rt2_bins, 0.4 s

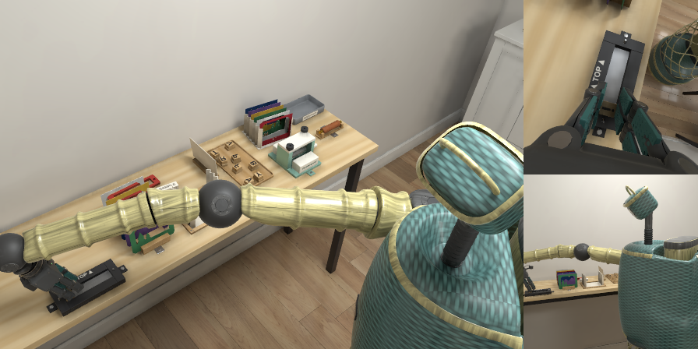R 929 78 50, -25 -33 -91, -80 60 1, 25. Base. Camera 327 723 1179, 13 -72 -68, -97 -23 6

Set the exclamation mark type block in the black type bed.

0 128 129 124 128 127 128 170 128 128 128
